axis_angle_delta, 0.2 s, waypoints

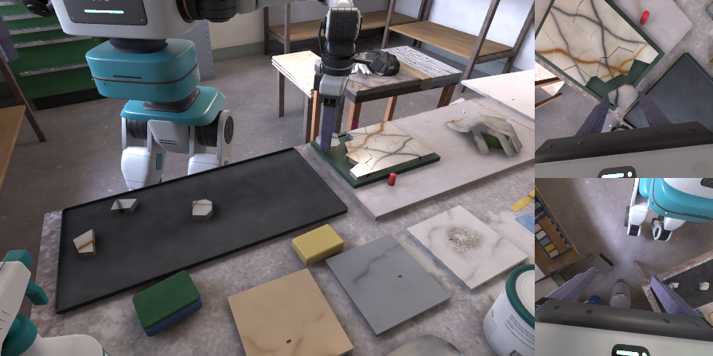R 321 -188 291, 0 0 -100, 0 100 0, 128. L 174 538 72, 0 -1 -100, 99 -11 0, 67. Camera 870 540 508, -75 -17 -64, -21 98 -2

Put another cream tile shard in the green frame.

right position: 0.0 0.0 0.0
left position: -0.6 1.9 -0.7; rotation: 0.99 0.05 -0.13 0.6; gripper: 6.2
